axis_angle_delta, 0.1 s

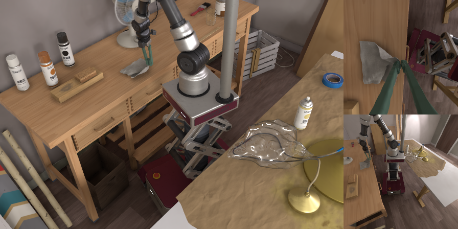R 108 -353 943, -12 -1 -99, -53 85 5, 1. Camera 789 1157 2111, -34 -64 -69, -87 50 -3

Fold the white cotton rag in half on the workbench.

position: -1.6 0.8 0.2; rotation: -0.02 -0.42 -0.91 11.3; gripper: 0.0
